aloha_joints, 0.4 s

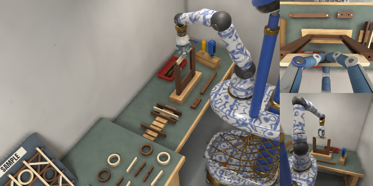R joints -38 21 -55 104 16 68 -83, 461 -54 317, -6 -2 -100, 49 87 -5, 9, tips 0 -12 146, 8 4 145, -15 8 147. Torso joints 536. Base. Camera -239 1208 1395, 49 -53 -69, -82 -55 -15
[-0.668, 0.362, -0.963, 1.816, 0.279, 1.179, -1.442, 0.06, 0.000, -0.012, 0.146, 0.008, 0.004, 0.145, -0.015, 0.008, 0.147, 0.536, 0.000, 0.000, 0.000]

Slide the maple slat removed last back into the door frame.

[-0.736, 0.252, -0.992, 1.943, 0.249, 1.014, -1.400, 0.00, 0.000, -0.010, 0.145, 0.007, 0.004, 0.144, -0.009, 0.005, 0.144, 0.536, 0.000, 0.000, 0.000]
